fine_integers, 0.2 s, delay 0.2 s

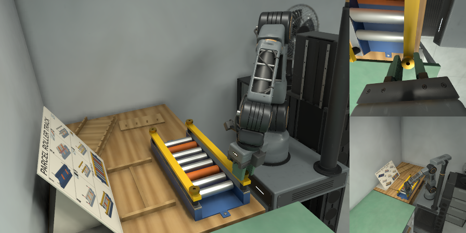R 300 201 105, 4 -20 -98, -97 -24 0, 28. Base. Camera 691 813 616, -28 -86 -42, -94 34 -8
29969,20146,10466,23653,-18541,2362,2833,0,0,0

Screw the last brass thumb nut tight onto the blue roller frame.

29853,20147,10450,13837,-26156,1354,0,-2,0,1
